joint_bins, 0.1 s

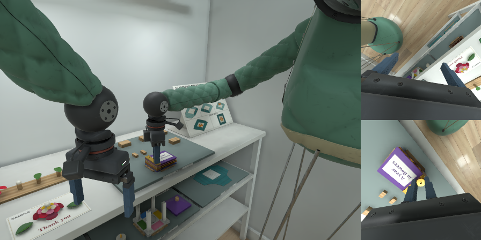R joints 57 25 -87 111 58 -90 34, 572 61 62, -1 0 -100, -78 63 1, 20. L joints -52 125 6 139 60 -41 13, 432 374 136, 0 -1 -100, 93 36 0, 110. Torso joints 871. Base. Camera 93 570 442, 56 -77 -31, -80 -60 3

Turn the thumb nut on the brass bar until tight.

121 127 136 128 123 122 168 22 128 128 128 128 128 128 128 255 128 128 128 128
